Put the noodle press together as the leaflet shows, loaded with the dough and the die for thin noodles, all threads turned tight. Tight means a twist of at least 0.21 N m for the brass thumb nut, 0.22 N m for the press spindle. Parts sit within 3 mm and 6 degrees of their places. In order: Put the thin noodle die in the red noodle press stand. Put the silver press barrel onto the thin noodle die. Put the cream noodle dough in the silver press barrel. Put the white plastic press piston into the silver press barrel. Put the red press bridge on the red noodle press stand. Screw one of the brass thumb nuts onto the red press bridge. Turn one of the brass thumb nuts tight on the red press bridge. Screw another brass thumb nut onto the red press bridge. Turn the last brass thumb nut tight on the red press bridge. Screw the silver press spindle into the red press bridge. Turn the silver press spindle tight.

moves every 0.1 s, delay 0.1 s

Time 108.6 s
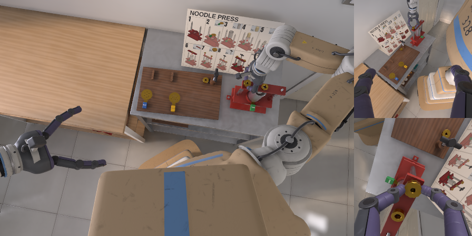C579 R576728328500600500499500600022t500480645i500519646e617636302 L448641262567564536547501412126t500575646i500426647e372619194

R499498498500516500500
hold
hold
Rt500520491i500470486
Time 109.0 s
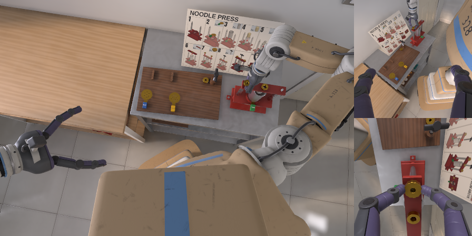C579 R576728328500600500523500597023t500480645i500519646e616636302 L448641262567564536547501411126t500575646i500426647e372619194

Rt500507498i500489497
Rt500499500i500501500
Rt500497500i500503500
Rt500495500i500504500
Rt500494500i500505499
Ri500505500
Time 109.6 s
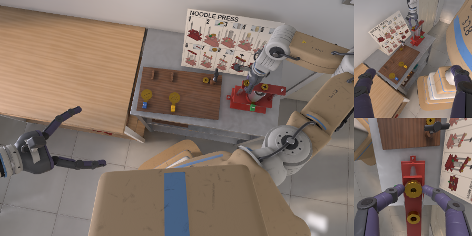C579 R576727328500600500522500597031t500476645i500524647e616636302 L448641262567564536547501411126t500575646i500426647e372619194

Ri500503500
hold
hold
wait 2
R500499499500496500500
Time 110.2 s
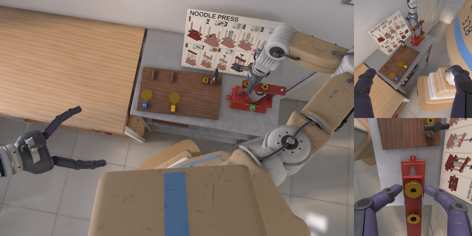C579 R576727328500600500522500597038t500472645i500527646e616636302 L448641262567564536547501411126t500575646i500426647e372619194

R500499499500475500500
R500498499500452500500
R500498498500440500500
R500498498500439500500
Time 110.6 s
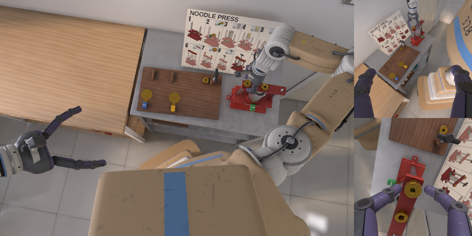C579 R576727328500600500468500595038t500472645i500527646e616636302 L448641262567564536547501411126t500575646i500426647e372619194

R500499498500437500500
R500499499500437500500
R500499499500438500500
R500498499500439500500e499498502
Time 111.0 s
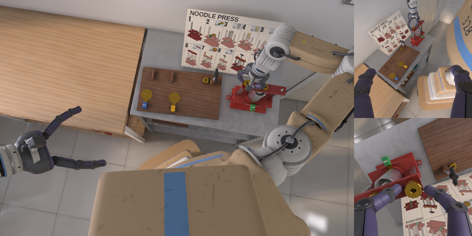C579 R576728328500600500406500534038t500472645i500527646e617637302 L448641262567564536547501411126t500575646i500426647e372619194

R500498498500438500500
R499498498501439500500
R499499498500437500500
R500498499500438500500
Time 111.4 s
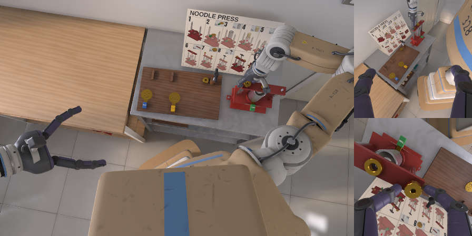C579 R576727328500600500414500450038t500472645i500527646e617636302 L448641262567564536547501411126t500575646i500426647e372619194

R500498499500437500500
R500499499501438500500
R500499498501438500500
R500498498500437500500
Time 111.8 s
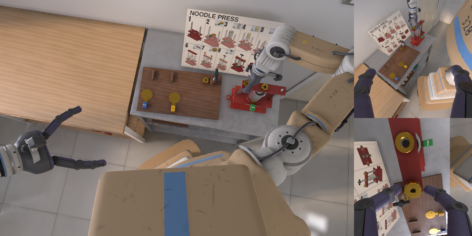C579 R576728328500600500485500401038t500472645i500527646e617636302 L448641262567564536547501411126t500575646i500426647e372619194

R500498499500438500500e498498503
R499499499500436500500
R499499499501438500500
R500498498501438500500
